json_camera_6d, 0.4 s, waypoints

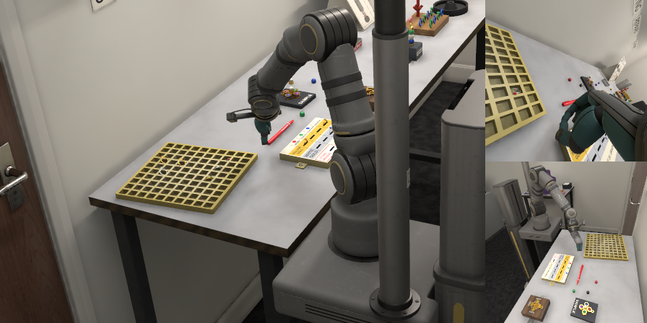R 54 -47 1951, 11 86 51, 3 -51 86, 0, tips 14 32 90, 16 42 91, 6 37 59. Base. Camera 1844, -11 -86 -50
{"arm": {"position": [0.054, -0.047, 1.951], "rotation": [-0.994, 0.078, 0.079, 0.029, -0.511, 0.859], "gripper": 0.000, "thumb": [0.014, 0.032, 0.090], "index": [0.016, 0.042, 0.091], "middle": [0.006, 0.037, 0.059]}, "base": [0.000, 0.000, 0.000]}

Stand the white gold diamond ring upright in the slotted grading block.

{"arm": {"position": [-0.044, 0.000, 1.934], "rotation": [-0.994, 0.081, 0.071, 0.021, -0.503, 0.864], "gripper": 0.008, "thumb": [0.014, 0.025, 0.091], "index": [0.014, 0.054, 0.092], "middle": [0.006, 0.037, 0.061]}, "base": [0.000, 0.000, 0.000]}
